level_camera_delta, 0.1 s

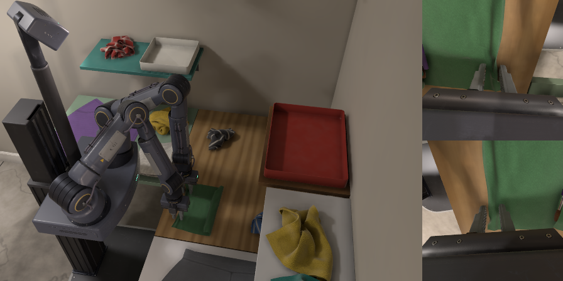R -169 1390 966, 3 100 -1, 98 -3 -21, 23. L -136 1390 1104, 3 100 -1, -97 3 22, 24. Base. Camera 2154, -1 70 72, 100 2 0

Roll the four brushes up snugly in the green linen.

R499503499 L500502500 B500500500
